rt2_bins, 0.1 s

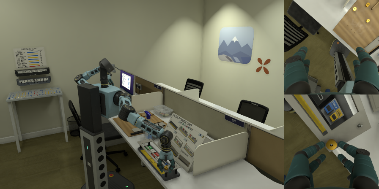R -38 -730 839, 0 0 -100, 58 -81 0, 31, tips 18 -24 131, 19 24 131, -19 23 131, -19 -24 131. L 308 321 1127, 0 1 -100, 34 -94 0, 112, tips 19 66 131, 19 -66 131, -19 -66 131, -19 66 131. Base. Camera -949 -1442 1672, 68 68 -28, 70 -71 -2

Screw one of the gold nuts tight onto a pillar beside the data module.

0 132 127 129 128 128 171 184 128 128 128 128 128 128 128 128 128 128 128 128 128 128 128 128 128 128 0 128 128 128 128 128 128 128 128 128 128 128 128 128 128 128
